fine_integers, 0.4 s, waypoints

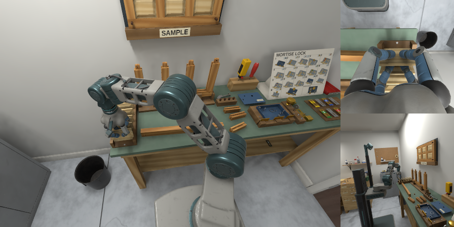R 462 331 52, 0 0 -100, 71 70 0, 22, tips 0 -20 157, 20 0 157, 0 21 157, -21 0 157. Base. Head -9 49. Camera 18 152 655, 65 -10 -75, -15 -99 0
46197,33068,5153,-12103,-28959,-35,2165,0,-1979,15676,2041,0,15681,0,2087,15721,-2135,0,15682,0,0,0,-1493,8480

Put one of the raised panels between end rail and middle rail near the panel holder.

46151,33063,12378,-12095,-28960,-20,677,0,-644,14989,-50,0,14553,0,-160,14507,-18,0,14558,-10,1,-3,-1496,8476
